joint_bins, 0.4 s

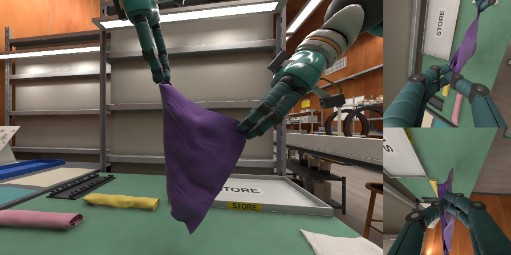R joints 74 57 -37 106 100 -76 -116, 468 -65 253, 16 63 -76, -99 7 -14, 0, tips 0 -3 146, 12 2 147, -12 5 148. L joints 105 60 -52 107 -90 96 -103, 476 110 365, 48 -14 -87, -88 -12 -46, 0, tips 0 3 145, 12 -3 148, -12 -1 146. Torso joints 484. Base. Head 7 0. Camera 198 11 253, 99 12 0, 12 -99 0

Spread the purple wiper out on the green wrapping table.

161 129 114 119 121 90 136 0 128 128 128 128 128 128 128 128 128 118 126 129 123 136 122 125 0 128 128 128 128 128 128 128 128 128 128 128 128 128 128 128
